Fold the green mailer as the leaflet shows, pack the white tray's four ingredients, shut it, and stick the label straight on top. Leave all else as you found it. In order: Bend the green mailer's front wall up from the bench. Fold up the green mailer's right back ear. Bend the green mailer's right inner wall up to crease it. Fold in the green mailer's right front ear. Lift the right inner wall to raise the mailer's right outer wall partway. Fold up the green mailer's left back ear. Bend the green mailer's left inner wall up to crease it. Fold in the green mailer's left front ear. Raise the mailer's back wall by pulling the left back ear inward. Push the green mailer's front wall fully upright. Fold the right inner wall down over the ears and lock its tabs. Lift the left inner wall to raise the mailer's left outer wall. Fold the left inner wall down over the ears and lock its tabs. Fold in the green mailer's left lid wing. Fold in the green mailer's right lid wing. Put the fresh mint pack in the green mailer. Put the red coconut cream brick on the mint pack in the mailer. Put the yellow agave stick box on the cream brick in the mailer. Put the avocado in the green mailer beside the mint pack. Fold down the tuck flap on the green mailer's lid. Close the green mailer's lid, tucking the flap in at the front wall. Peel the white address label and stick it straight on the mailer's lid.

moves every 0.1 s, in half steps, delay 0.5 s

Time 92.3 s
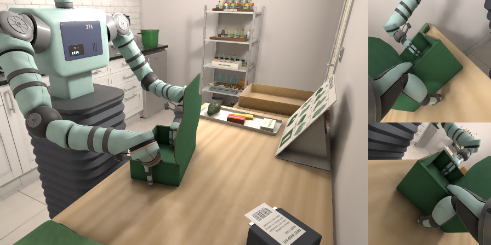C524 R481628424501600499527500596040t513513604i517565605m503565605e408575413 L495627484499600491520509598040t513488604i518435606m504435605e460587567

R495438496530500492500 L498440501484500502500e499496516
R494424499525500493500 L495424506480500503500e499496518
R493418508519504495500 L497416515480494503500e500496526
R495414516512512496500 L501416522481486505500e494496532
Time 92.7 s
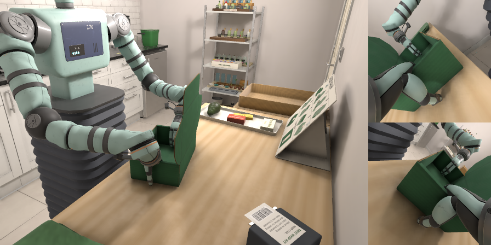C524 R481626423501600503527497596040t513513604i517565605m503565605e406576412 L496626484498600492520509598040t513488604i518434606m504434605e461587568

R499438528503522500500 L506434534480480510500
R504468538492528506500 L508458547479476516500
R507488548486530508500 L510476558479476519500
R506498554486530508500 L510480563479476519500
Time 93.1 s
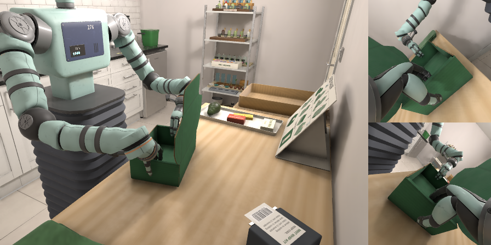C524 R481611423506598521528479594040t513513604i517565605m503565605e404574407 L496611485497598478518522596040t513488604i518434606m504434605e461586573

R507502552486530508500 L512482561480474520500
R506506551486530508500 L514486557482474519500e456506529
R508518547486530508500 L518490547482476519500e464506515
R507532542489528509500 L523492530483476521500e476506505
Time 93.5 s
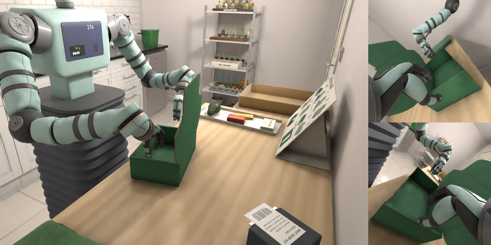C524 R482603431506599515546484587040t513513604i517565605m503565605e399575407 L497600494492593463499537593040t513488604i518434606m504434605e455586583

R507558532490526507500 L527496515485476524500e488506497
R505582524492524506500 L526500505488478527500e495506491
R502578516495520506500 L530502500490478526500
R501558512495514504500 L532504496490476526500
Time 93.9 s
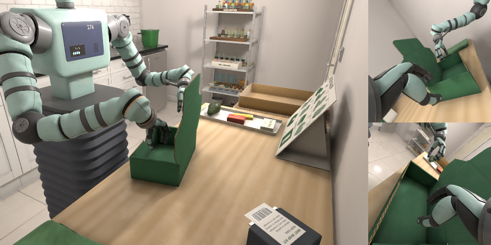C524 R484605442502600503566497575040t513513604i517565605m503565605e400579411 L501597505487585448475548584040t513488604i518434606m504434605e446587590

R499532506498508501500 L532504493488476527500
L532502493490478526500
R497500500 L534502492488478524500
L533504490488476524500
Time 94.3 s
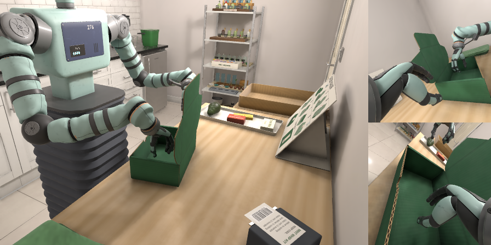C524 R485620447496600497578505562040t513513604i517565605m503565605e399584420 L507597507481576437452548573040t513488604i518434606m504434605e445588588

L531504491490476526500
L527502489490478526500
L516504475490482520500
L503506458494486515500
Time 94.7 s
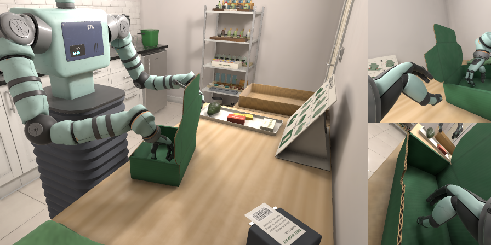C524 R485625448495600497581506559040t513513604i517565605m503565605e399585422 L515598505478565428431542559040t513487604i518434606m504434605e446589584

L488504449496492508500
L477502447e485512464
L482500466500498500500
L490498487
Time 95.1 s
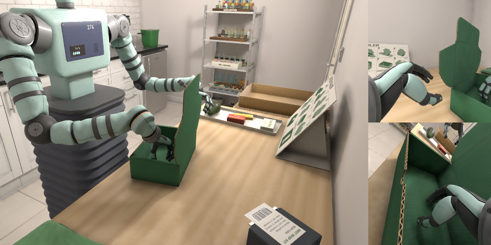C524 R485625448495600497580506559040t513513604i517565605m503565605e399585422 L521599501479555419416532544040t513487604i518434606m504434605e447591580

hold
hold
hold
hold
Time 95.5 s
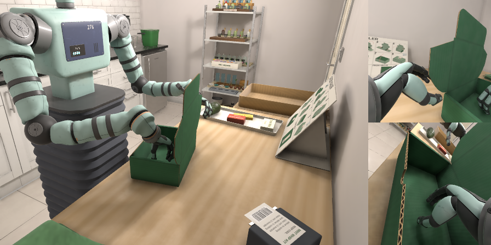C524 R485625448495600497580506559040t513513604i517565605m503565605e399585422 L519600491480553418413529539040t513488604i518434606m504434605e444593573

R500512500 L488496504
R500524500 L479494509
R498520501 L469494512
R496512501 L457498510
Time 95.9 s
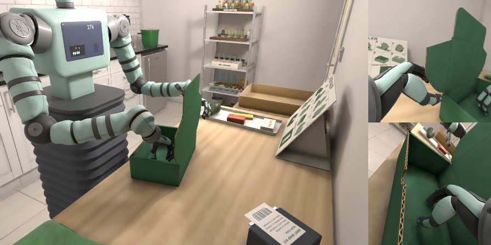C524 R485625448495600497580506559040t513513604i517565605m503565605e399585422 L518600491480553418413529539040t513487604i518434606m504434605e444593573

R496512501498500501500i501502501m500502501 L445504504498502494500
Ri501503501 L436508496496502488500i500502499
R496512498m500503501 L437510480497500482500
Ri501505501m500504501 L444508463496500478500i500505499e454504495
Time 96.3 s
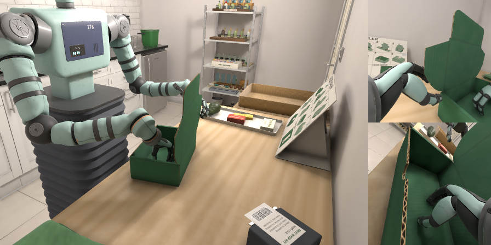C524 R486628448496600497580505559039t513513604i517564605m503564605e399585423 L514600493481553418413529539041t513487604i518434606m504434605e441593575

Rm500505501 L460502448493502475500e487500503
Ri501506501 L478498439492502470500i500506500e514500499
Ri501506502m500505502 L501496436493502468500e530502487
L517496437493502468500i501502500e539502472
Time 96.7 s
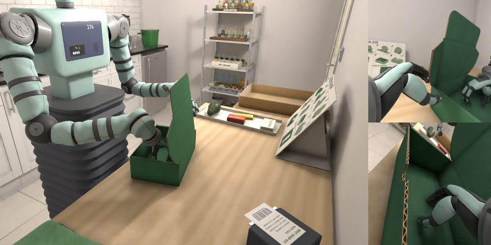C524 R486628448496600497581505559038t513513604i517562604m503563604e399585423 L502602492485553416415537538042t513488604i517430605m504434605e428595576

L529500445493500468500e539502462
Ri501507501m500504501 L537502456494500472500i500498500e530502454
L537502469497500480500e528500461
Ri502507500 L533502480499500488500i500497500m500498500e526498475
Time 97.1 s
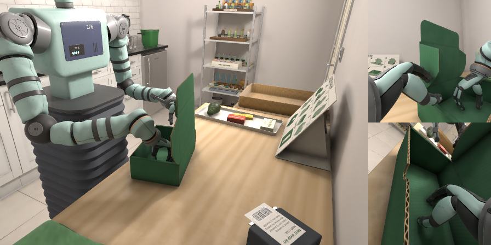C524 R486628448497600497581504559039t513513604i517564605m503565605e399585423 L497602480496550414426556536039t513487604i517437605m504434605e429595574

Ri502508500 L523502490e519498488
L512500496m499497500e509498495
L506500498502500499500m499496501e504498499
L500498503e499500506
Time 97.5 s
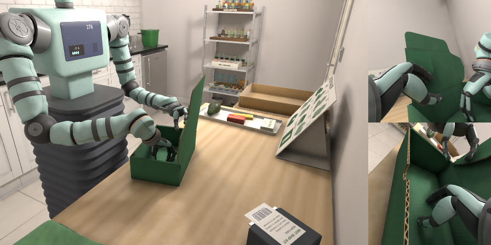C524 R486628448497600498581504559040t513513604i517564606m504566605e399585423 L504602470506546411439572533039t513487604i518436605m504436605e436596565

L475496520503500508500e483500533
L452494539505500516500m500497501e478496570
Ri500505501 L455494557504500522500e496484596
Ri500504501 L468494567504500525500e517470611
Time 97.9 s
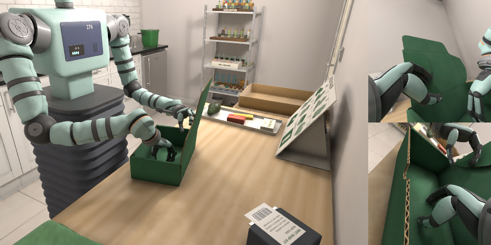C524 R486628448497600497581504559041t513513604i518566605m504566605e399585423 L507602469507545411441573533040t513487604i518434605m504436605e438595563

Rm499503501 L484494578504502525500e519462604
R498508501 L494494578503504518500m500501499
R497478500i500504500e504500502 L491490550508512501500m500502499
R497448500i500503500 L485488519512520486500
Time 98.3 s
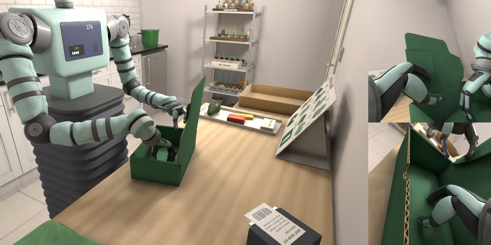C524 R486628448497600498581504559042t513513604i519567605m504566605e399585423 L499602476503549413433566535041t513487604i518434605m503433606e436594577

R497452500i500498500m500499500 L488492504507516487500
Ri500496499m501497499
R497494500 L494496499
hold
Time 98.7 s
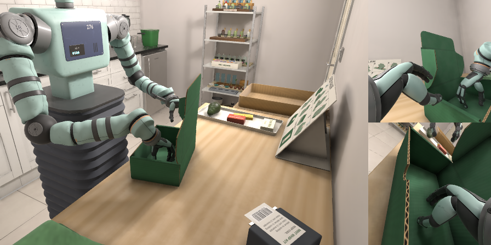C524 R485626448496600497581505559044t513513604i518570606m503568606e399585423 L496601491494552415428557540041t513487604i518434605m503433605e439587595

Ri500499500
hold
R499474498 L493496500504506495500
R496434495 L482490503509518485500
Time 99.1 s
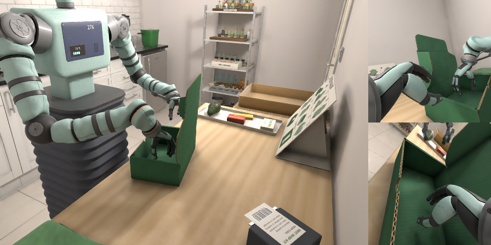C524 R485620448495600497580506559041t513513604i518567605m504566605e399585421 L495600492491556417435559547041t513487604i518434605m503434605e439586596

R490420480503494498500 L476488505511526479500
R482436461505480494500 L477488503512528476500
R476454443508470491500 L479488499512528476500
R473462432513466490500e480480457 L478490494513528477500
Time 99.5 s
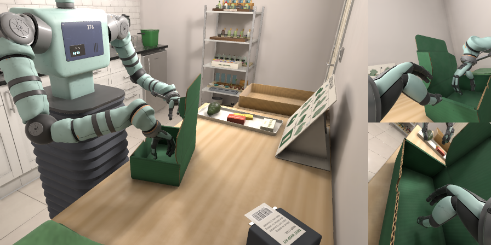C524 R486618448495600497580506559041t513513604i518566605m504566605e400584421 L495600492490557418437560549041t513487604i518434605m503434605e440586596

R474466430515468491500e482482463 L479492489517524479500
R476472430515474491500 L482494483526516485500
R481478429520484493500 L486494478533510487500
R484484429529498495500 L486494473533508487500e561474484
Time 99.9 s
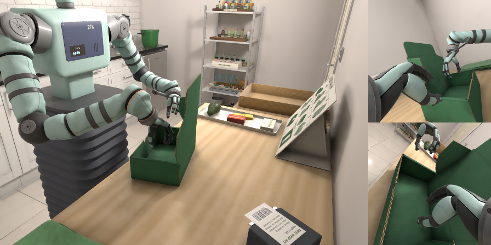C524 R483604440500600500572501569041t513513604i518566605m504566605e399579412 L490598493485566426459564565041t513487604i518434605m503434605e445583599

R486490430533506497500 L487496467534508489500e548492463
R487494427535508496500 L488498464536506488500
R488494429536508498500 L489500463536506488500
R490494432534510499500 L491500462536506488500
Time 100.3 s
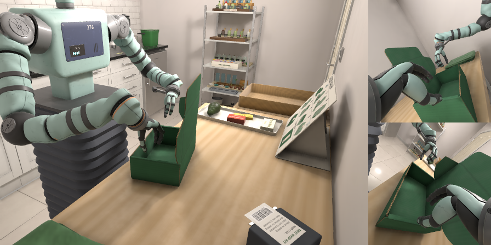C524 R478598425506599513557486581041t513513604i518566605m504566605e394575404 L486598490486580442477554581041t513487604i518434605m503434605e458576600

R498496438533512500500 L494500462536506488500
R507498454530514502500 L495502464536506488500
R516500468527516509500 L498508461533500490500
R521500479524520515500 L503516455528486496500
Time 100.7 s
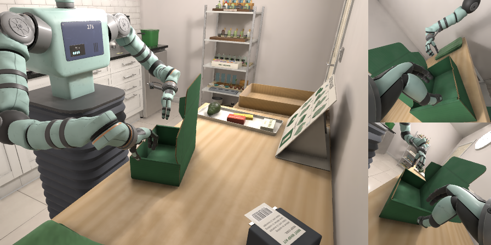C524 R475597410510592539560463571041t513513604i518566605m504566605e392573400 L484599483491594466486533593041t513487604i518434605m503434605e468575590

R526500488521522517500 L507526450521476501500
R528502491520522520500 L511536449517470502500
R531502491522522519500 L514552456512468503500
R534502494521524517500 L513572467507470502500
